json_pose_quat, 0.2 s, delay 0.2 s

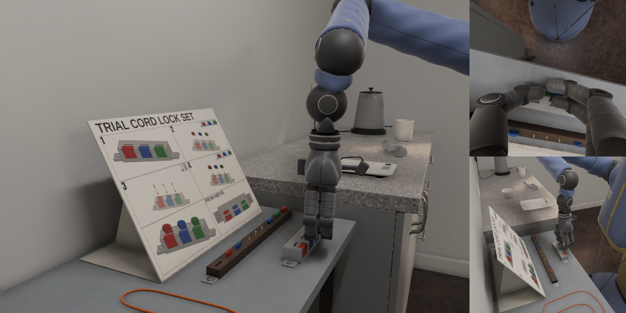R 445 127 32, 0 0 -100, -44 90 0, 7, tips 0 -17 159, 15 7 159, -15 17 161. Camera 47 806 334, 67 -72 -18, -73 -69 1
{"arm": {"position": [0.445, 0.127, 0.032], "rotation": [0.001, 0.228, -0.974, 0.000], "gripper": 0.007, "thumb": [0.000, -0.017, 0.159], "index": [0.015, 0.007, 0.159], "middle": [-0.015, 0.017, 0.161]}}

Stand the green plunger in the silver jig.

{"arm": {"position": [0.445, 0.125, 0.039], "gripper": 0.000, "thumb": [0.000, -0.014, 0.156], "index": [0.015, 0.008, 0.158], "middle": [-0.015, 0.012, 0.158]}}
